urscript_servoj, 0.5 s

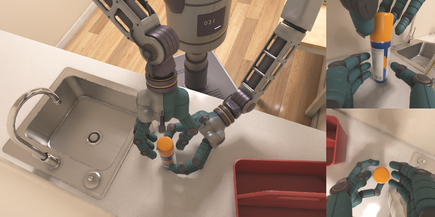R joints 52 37 49 106 -80 49 149, 731 -451 207, 32 -16 -94, -35 -94 4, 70, tips 0 -47 232, 37 42 234, 0 51 235, -37 42 234. L joints -6 86 15 78 99 40 -80, 732 -445 68, 21 -95 -22, -98 -22 0, 70, tips 0 50 231, 37 -48 234, 0 -48 234, -37 -48 234. Torso joints 240. Camera 1039 -497 968, -49 10 -86, 35 93 -10
servoj([0.9106, 0.6469, 0.8606, 1.8581, -1.3953, 0.8559, 2.6039]) # right
rq_move(167) # right
set_thumb([0.000, -0.047, 0.232]) # right
set_index([0.037, 0.042, 0.234]) # right
set_middle([0.000, 0.051, 0.235]) # right
set_ring([-0.037, 0.042, 0.234]) # right
servoj([-0.0963, 1.5032, 0.2562, 1.3676, 1.7269, 0.6916, -1.4027]) # left
rq_move(167) # left
set_thumb([0.000, 0.050, 0.231]) # left
set_index([0.037, -0.048, 0.234]) # left
set_middle([0.000, -0.048, 0.234]) # left
set_ring([-0.037, -0.048, 0.234]) # left
set_torso([0.240])

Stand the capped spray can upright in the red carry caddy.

servoj([0.9082, 0.6540, 0.8532, 1.8572, -1.4036, 0.8512, 2.6086]) # right
rq_move(161) # right
set_thumb([0.000, -0.052, 0.232]) # right
set_index([0.037, 0.049, 0.234]) # right
set_middle([0.000, 0.049, 0.234]) # right
set_ring([-0.037, 0.049, 0.234]) # right
rq_move(156) # left
set_thumb([0.000, 0.054, 0.231]) # left
set_index([0.037, -0.051, 0.234]) # left
set_middle([0.000, -0.051, 0.234]) # left
set_ring([-0.037, -0.052, 0.234]) # left
